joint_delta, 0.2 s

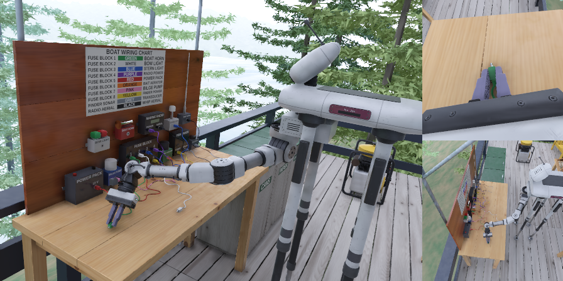R joints -75 84 97 61 137 83 -97, 672 604 36, -16 69 -70, 97 22 0, 13. Torso joints 613. Base. Camera -112 1384 732, 44 -85 -30, -87 -49 11

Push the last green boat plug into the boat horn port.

R452533489601486485554487 B500500500
